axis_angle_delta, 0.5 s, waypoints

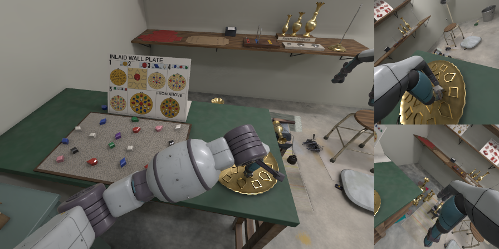R 643 -613 1140, 0 0 -100, 100 0 0, 119, tips 21 -13 152, 30 130 154, 6 130 155. L 537 -278 889, 1 0 -100, -69 72 -1, 7, tips 22 -37 153, 24 -74 155, 9 -56 78. Base. Camera 206 -9 1434, 74 -8 -67, -11 -99 0

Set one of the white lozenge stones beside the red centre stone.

right thumb: 0.0 0.0 0.0
left position: 0.0 0.0 -0.1; gripper: 1.2; thumb: 0.1 0.5 0.0; index: 0.0 -0.4 0.0; middle: 0.0 0.1 0.1
